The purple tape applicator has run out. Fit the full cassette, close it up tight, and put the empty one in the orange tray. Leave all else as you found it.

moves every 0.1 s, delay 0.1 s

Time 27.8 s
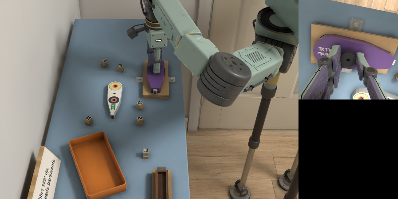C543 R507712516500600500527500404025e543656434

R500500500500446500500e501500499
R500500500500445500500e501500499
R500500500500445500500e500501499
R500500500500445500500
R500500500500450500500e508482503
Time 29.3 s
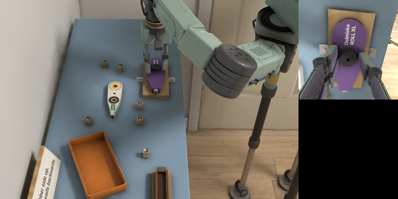C543 R507712516500600500600500507035e546651434

R500500500500544500500
R500500499500554500500e488528496
R500500499500555500500
R499500500500555500500
R500500500500554500500
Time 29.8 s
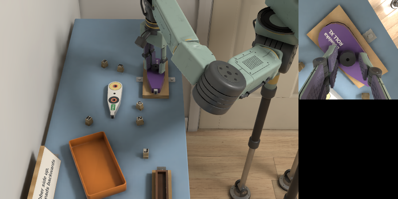C543 R507712516500600500572500431035e541662433

R500501500500556500500e496509500
R500500500500555500500e499501500
R500500500500554501500e501498500
R500500500501555500500e500501500
R500500500500554500500e500500500
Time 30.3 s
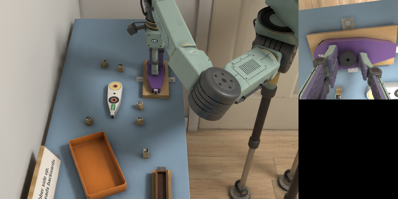C543 R507713516500600500479500402035e539666433

R499500501500555500500e499501500
R499500501500556500500e500498500
R500500500500555500500e500501499
R500500500500555500500e500500499
R500500500501555500500e500503499
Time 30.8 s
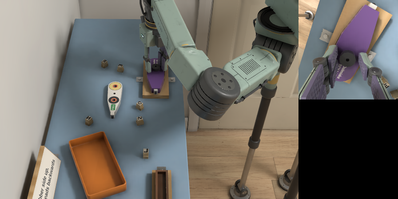C543 R507712516500600500406500467035e539667433

R500500500501555500500e500500501
R500500500500554501500e500501500
R500500500500555501500e500500500
R500500500500554500500e499502500
R500500500500555500500e500498501
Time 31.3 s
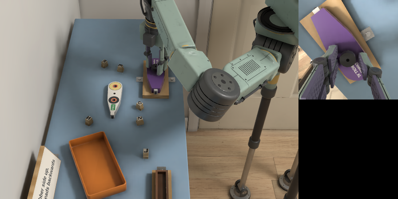C543 R507712516500600500422500562035e539667433

R500500501500555500500e502494500
R500500500500555500500e500499500
R500500500500555500500e500499500
R500500500500554500500e499501500
R501500500500550500500e500500500
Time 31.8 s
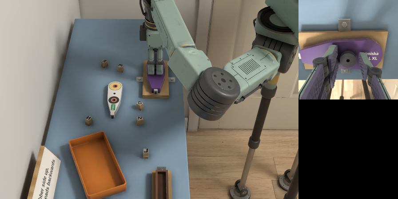C543 R507712516500600500512500599035e539667433

R501500500500530500500
R500500500500511500500
hold
hold
R500500500500499500485
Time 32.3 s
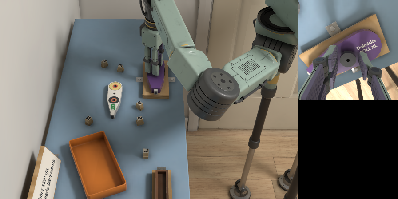C543 R507712516500600500547500588035e538667433

hold
R500500500500500500500
hold
hold
hold
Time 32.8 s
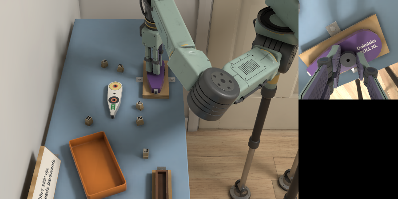C543 R507712516500600500547500588026e539667433

R500500500500495500500
R500500500500476500500
R500500500500457500500
R500500500500449500500e512474501
R500500500500446500500
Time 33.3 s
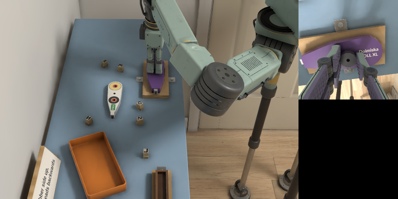C543 R507712516500600500506500600025e540663433

R500500500500447500500e505489501
R500500500500448500500e502496501
R499500500500446500500e499502500
R499500500500447500500e499501501
R499500500500447499500e499501500
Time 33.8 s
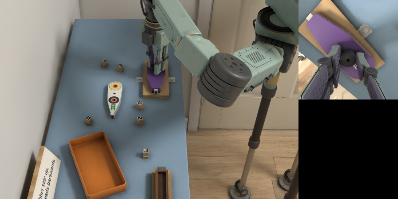C543 R507712516500600500421500561025e543656433

R499500500500446500500e501498500
R500500500500446500500e501499500
R500500500500446500500e499503499
R500500500500447500500e500500500
R500500500500447500500e500500500
